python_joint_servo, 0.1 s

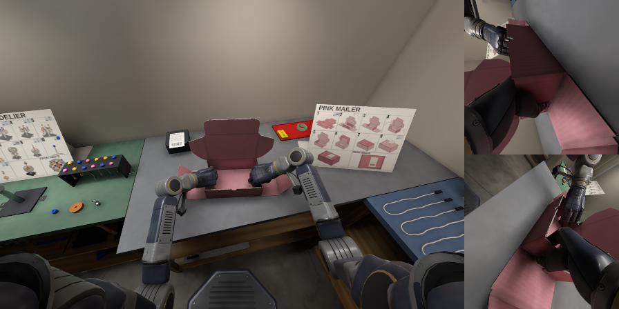R joints 33 31 -42 83 59 -89 -86, 491 -115 822, 25 6 -97, -14 99 3, 0, tips 13 42 124, 22 56 125, 7 58 127, -13 50 122, -27 52 109. L joints -15 7 16 98 37 -63 -110, 527 107 823, 73 7 -68, -6 100 3, 0, tips 14 -42 123, 19 -54 125, 4 -53 125, -13 -52 121, -27 -51 109. Torso joints 563. Base. Head 0 47. Camera 111 -1 1424, 68 0 -73, 0 -100 0
right.servo_j([0.580, 0.549, -0.742, 1.455, 1.035, -1.557, -1.506])
right.gripper.move(0.000)
right.move_thumb(0.013, 0.042, 0.124)
right.move_index(0.022, 0.056, 0.125)
right.move_middle(0.007, 0.058, 0.127)
right.move_ring(-0.013, 0.050, 0.122)
right.move_little(-0.027, 0.052, 0.109)
left.servo_j([-0.269, 0.114, 0.285, 1.717, 0.646, -1.106, -1.913])
left.gripper.move(0.000)
left.move_thumb(0.014, -0.042, 0.123)
left.move_index(0.019, -0.054, 0.125)
left.move_middle(0.004, -0.053, 0.125)
left.move_ring(-0.013, -0.052, 0.121)
left.move_little(-0.027, -0.051, 0.109)
torso.move(0.563)
base.move(0.000, 0.000, 0.000)
head.move(0.000, 0.820)

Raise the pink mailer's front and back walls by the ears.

right.servo_j([0.579, 0.548, -0.743, 1.454, 1.032, -1.555, -1.509])
right.gripper.move(0.005)
right.move_thumb(0.013, 0.039, 0.123)
right.move_index(0.022, 0.060, 0.124)
right.move_middle(0.008, 0.062, 0.126)
right.move_ring(-0.013, 0.055, 0.122)
right.move_little(-0.027, 0.056, 0.109)
left.servo_j([-0.270, 0.090, 0.286, 1.704, 0.672, -1.070, -1.952])
left.move_thumb(0.020, -0.077, 0.104)
left.move_index(0.020, -0.034, 0.115)
left.move_middle(0.005, -0.043, 0.120)
left.move_ring(-0.012, -0.048, 0.120)
left.move_little(-0.027, -0.050, 0.108)
head.move(-0.002, 0.820)
